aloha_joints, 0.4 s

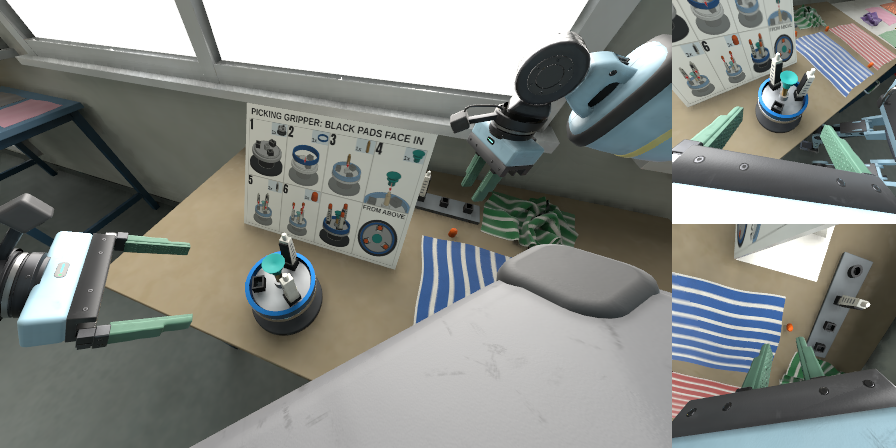R joints 125 85 -83 119 97 -101 -37, 392 -435 976, 1 0 -100, 95 -31 1, 34. L joints 119 62 -89 126 120 -46 -39, 411 107 989, -1 -78 -62, -100 2 0, 108. Torso joints 382. Base. Head -25 50. Camera 193 -32 1280, 58 -27 -77, -42 -91 0
[2.081, 1.084, -1.562, 2.196, 2.102, -0.807, -0.687, 0.99, 2.176, 1.487, -1.447, 2.078, 1.685, -1.758, -0.651, 0.31, 0.382, 0.000, 0.000, 0.000, -0.435, 0.874]

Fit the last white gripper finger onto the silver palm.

[2.081, 1.083, -1.562, 2.194, 2.103, -0.808, -0.688, 0.99, 2.122, 1.470, -1.458, 1.890, 1.625, -1.716, -0.553, 0.31, 0.382, 0.000, 0.000, 0.000, -0.433, 0.875]
